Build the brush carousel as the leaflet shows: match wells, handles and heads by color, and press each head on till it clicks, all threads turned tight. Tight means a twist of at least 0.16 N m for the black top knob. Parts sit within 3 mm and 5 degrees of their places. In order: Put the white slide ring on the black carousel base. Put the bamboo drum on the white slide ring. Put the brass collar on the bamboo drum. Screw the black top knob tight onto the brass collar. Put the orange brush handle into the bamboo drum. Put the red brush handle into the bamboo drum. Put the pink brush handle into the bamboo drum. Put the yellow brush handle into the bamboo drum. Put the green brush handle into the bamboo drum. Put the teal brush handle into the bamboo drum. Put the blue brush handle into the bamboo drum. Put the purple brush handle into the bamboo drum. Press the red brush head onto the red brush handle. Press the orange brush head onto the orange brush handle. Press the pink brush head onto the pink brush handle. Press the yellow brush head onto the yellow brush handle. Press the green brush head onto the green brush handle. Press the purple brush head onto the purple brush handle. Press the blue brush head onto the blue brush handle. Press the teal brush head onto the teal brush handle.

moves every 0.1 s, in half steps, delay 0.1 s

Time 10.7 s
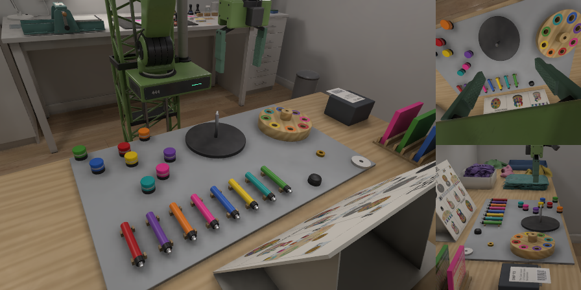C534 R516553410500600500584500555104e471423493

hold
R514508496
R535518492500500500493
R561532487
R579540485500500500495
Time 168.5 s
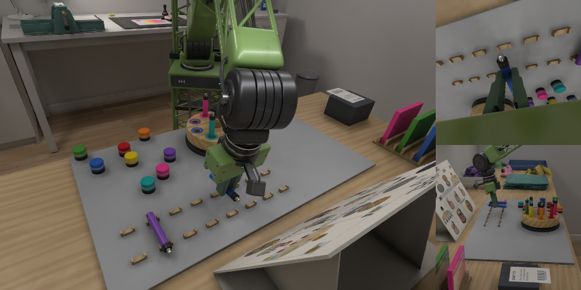C534 R509601353490598517416501446014e501484442

R490462539471498475500
R488460538471496477500
R488460540471496477500
R490460539471496477500
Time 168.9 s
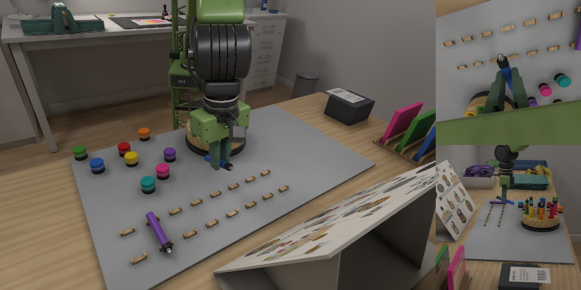C534 R506594360505600497417503444014e493463459

R490462537473496477500
R492464535475496479500
R492468533478498482500
R491468531478498484500
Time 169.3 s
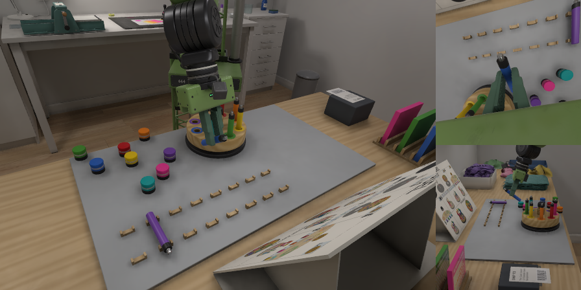C534 R504584370524594474420504440014e486449473

R493472527480498484500
R493472527482498484500
R493474527482496484500
R493474527482496486500
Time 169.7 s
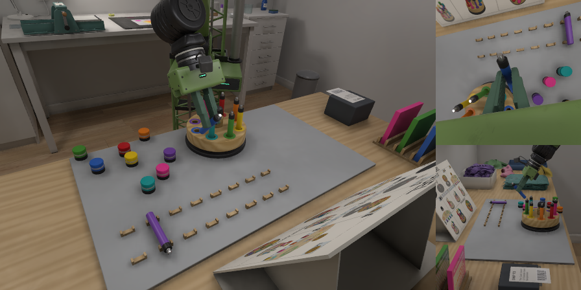C534 R503578375534586462421504439014e481442483

R493478525482498486500
R493484527480498484500
R491488531478496482500
R492496533476496481500
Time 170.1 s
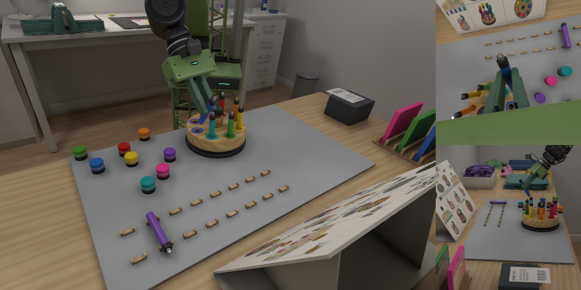C534 R501573382545574450423504437014e477438489

R490502537473496479500
R489510542473496479500
R487516544471496477500
R487518542471496477500
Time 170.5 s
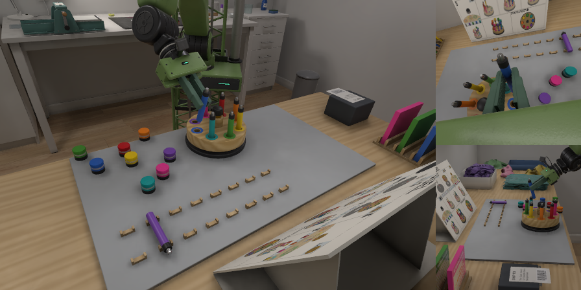C534 R498573391556555438425502434014e470439488

R486520538473496479500
R491520531480498484500
R496522517489498491500
R501518508496498496500
